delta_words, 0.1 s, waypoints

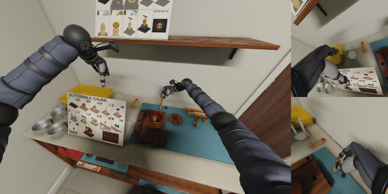R 140 501 621, -44 88 -14, -31 0 95, 2, tips 15 34 124, 16 60 125, 6 44 70, -10 40 62, -21 39 56. L -210 244 454, 0 100 0, 15 0 -99, 96, tips 15 12 123, 21 -106 124, 4 -106 125, -13 -107 122, -28 -104 102. Base. Camera 649, 0 63 78, 100 0 0

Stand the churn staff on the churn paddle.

R up 29 tipright 1 close 2t502515494i502485494m500500497r500500497l500500498 L right 1 up 1 B500500500
